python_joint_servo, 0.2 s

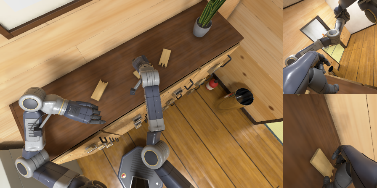R joints -45 90 54 29 -55 -61 -45, 692 144 1293, 39 -27 -88, 57 82 0, 34, tips 15 14 109, 15 80 110, 6 44 74, -10 40 66, -22 39 59. L joints 75 83 -51 86 139 -107 -60, 365 287 1388, 5 -36 -93, 8 93 -35, 38, tips 15 -11 124, 15 -83 125, 6 -43 74, -10 -40 66, -22 -39 59. Torso joints 784. Camera 326 88 2035, 28 5 -96, 21 -98 1
right.servo_j([-0.782, 1.562, 0.942, 0.513, -0.963, -1.063, -0.778])
right.gripper.move(0.034)
right.move_thumb(0.015, 0.014, 0.109)
right.move_index(0.015, 0.080, 0.110)
right.move_middle(0.006, 0.044, 0.074)
right.move_ring(-0.010, 0.040, 0.066)
right.move_little(-0.022, 0.039, 0.059)
left.servo_j([1.304, 1.450, -0.883, 1.498, 2.432, -1.860, -1.045])
left.gripper.move(0.038)
left.move_thumb(0.015, -0.011, 0.124)
left.move_index(0.015, -0.083, 0.125)
left.move_middle(0.006, -0.043, 0.074)
left.move_ring(-0.010, -0.040, 0.066)
left.move_little(-0.022, -0.039, 0.059)
torso.move(0.784)

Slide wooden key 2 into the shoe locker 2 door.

right.servo_j([-0.787, 1.535, 0.939, 0.521, -0.960, -1.046, -0.767])
right.move_ring(-0.010, 0.040, 0.067)
right.move_little(-0.021, 0.039, 0.058)
left.gripper.move(0.037)
left.move_thumb(0.015, -0.010, 0.124)
left.move_middle(0.006, -0.044, 0.074)
left.move_little(-0.021, -0.039, 0.059)
